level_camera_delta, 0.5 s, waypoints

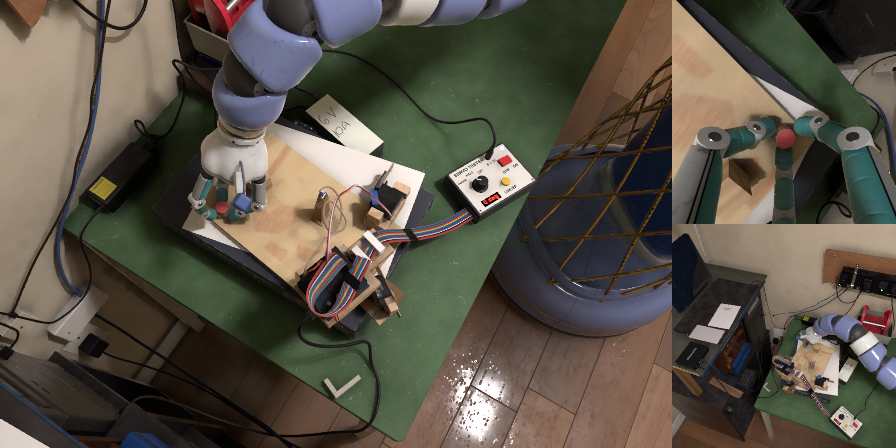R -178 663 326, -33 91 -27, -90 -21 39, 22, tips 0 -18 147, 17 10 147, -17 10 147. Camera 1491, -2 91 41, 100 2 0

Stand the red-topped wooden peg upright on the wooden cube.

R500500500500500500479t500510497i488493495m511493495
